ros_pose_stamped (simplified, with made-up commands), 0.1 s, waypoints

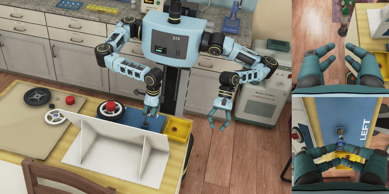R 460 23 108, 0 0 -100, -100 0 0, 13, tips 19 -14 110, 19 15 108, -19 6 108, -19 -5 108. L 469 333 141, 65 -1 -76, -1 -100 0, 24, tips 19 20 130, 19 -21 131, -19 -20 131, -19 20 131. Base. Camera 1494 293 1112, -73 -21 -64, -31 95 4
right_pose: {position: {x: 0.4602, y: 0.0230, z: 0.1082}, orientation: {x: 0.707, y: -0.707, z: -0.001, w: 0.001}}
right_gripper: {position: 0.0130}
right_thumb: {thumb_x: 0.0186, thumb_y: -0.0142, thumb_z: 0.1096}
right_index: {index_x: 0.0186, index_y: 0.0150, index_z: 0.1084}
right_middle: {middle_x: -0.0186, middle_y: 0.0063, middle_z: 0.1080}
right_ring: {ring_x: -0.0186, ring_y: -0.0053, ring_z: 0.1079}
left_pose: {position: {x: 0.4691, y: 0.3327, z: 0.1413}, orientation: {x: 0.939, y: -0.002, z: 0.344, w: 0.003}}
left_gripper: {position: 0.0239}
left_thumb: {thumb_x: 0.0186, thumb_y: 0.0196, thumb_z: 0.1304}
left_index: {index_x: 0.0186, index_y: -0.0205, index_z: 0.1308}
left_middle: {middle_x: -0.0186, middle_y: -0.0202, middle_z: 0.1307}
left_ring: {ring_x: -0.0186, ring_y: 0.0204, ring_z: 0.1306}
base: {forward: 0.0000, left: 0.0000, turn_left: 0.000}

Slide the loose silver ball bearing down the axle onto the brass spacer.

right_pose: {position: {x: 0.4575, y: 0.0153, z: 0.1034}, orientation: {x: 0.704, y: -0.710, z: -0.001, w: 0.000}}
right_gripper: {position: 0.0000}
right_thumb: {thumb_x: 0.0186, thumb_y: -0.0098, thumb_z: 0.1069}
right_index: {index_x: 0.0186, index_y: 0.0080, index_z: 0.1044}
right_middle: {middle_x: -0.0186, middle_y: 0.0017, middle_z: 0.1051}
right_ring: {ring_x: -0.0186, ring_y: -0.0006, ring_z: 0.1042}
left_pose: {position: {x: 0.4691, y: 0.3322, z: 0.1415}, orientation: {x: 0.939, y: -0.002, z: 0.344, w: 0.003}}
left_gripper: {position: 0.0242}
left_index: {index_x: 0.0186, index_y: -0.0212, index_z: 0.1311}
left_middle: {middle_x: -0.0186, middle_y: -0.0204, middle_z: 0.1306}
left_ring: {ring_x: -0.0186, ring_y: 0.0210, ring_z: 0.1305}
base: {forward: 0.0000, left: 0.0002, turn_left: 0.000}
